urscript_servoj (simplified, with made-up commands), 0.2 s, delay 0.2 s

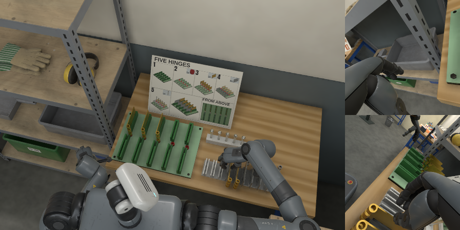R joints -11 84 -5 122 111 -59 -64, 398 -313 116, 0 1 -100, 15 99 1, 14, tips 17 32 123, 25 62 124, 6 62 124, -13 40 67. L joints -26 26 -20 132 -17 -79 60, 385 294 56, 0 0 -100, -82 -57 0, 96, tips 17 13 122, 29 -106 123, 6 -107 125, -18 -107 121. Torso joints 784. Base. Camera -193 -179 1537, 50 8 -86, 11 -99 -3
right: servoj([-0.1886, 1.4610, -0.0937, 2.1219, 1.9294, -1.0364, -1.1221])
right: rq_move(218)
right: set_thumb([0.017, 0.032, 0.123])
right: set_index([0.025, 0.062, 0.124])
right: set_middle([0.006, 0.062, 0.124])
right: set_ring([-0.013, 0.040, 0.067])
left: servoj([-0.4590, 0.4456, -0.3499, 2.3030, -0.3034, -1.3737, 1.0452])
left: rq_move(0)
left: set_thumb([0.017, 0.013, 0.122])
left: set_index([0.029, -0.106, 0.123])
left: set_middle([0.006, -0.107, 0.125])
left: set_ring([-0.018, -0.107, 0.121])
set_torso([0.784])
set_base([0.000, 0.000, 0.0000])

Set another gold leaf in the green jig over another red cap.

right: servoj([-0.2056, 1.4666, -0.0800, 2.1147, 1.9384, -1.0429, -1.1360])
right: set_index([0.025, 0.062, 0.125])
right: set_middle([0.006, 0.063, 0.124])
right: set_ring([-0.013, 0.041, 0.066])
left: servoj([-0.4597, 0.4456, -0.3503, 2.3037, -0.3046, -1.3738, 1.0455])
set_base([0.000, 0.000, 0.0004])
